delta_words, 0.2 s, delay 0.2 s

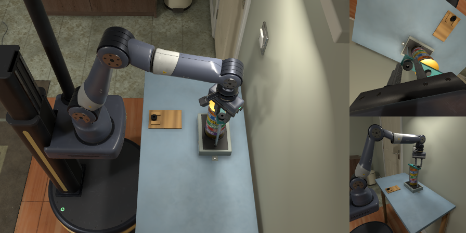R 170 1017 654, 0 100 0, -70 0 72, 34. Base. Camera 1284, 1 84 54, 100 -1 0

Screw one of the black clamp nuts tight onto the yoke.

R away 1 ccw 51 B500500500
